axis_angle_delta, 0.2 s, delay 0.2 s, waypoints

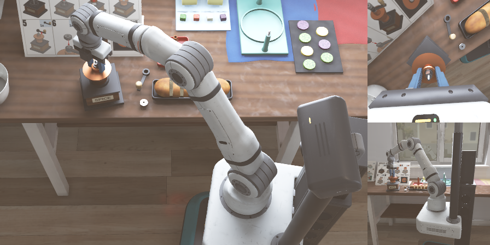R 591 -283 156, -1 0 -100, -93 37 1, 33. Base. Camera 185 652 1533, 6 -49 -87, -99 -16 2

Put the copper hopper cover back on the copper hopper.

position: -0.1 0.0 -0.2; rotation: 0.94 0.18 -0.30 0.4; gripper: 5.3
base: -0.1 0.0 0.1
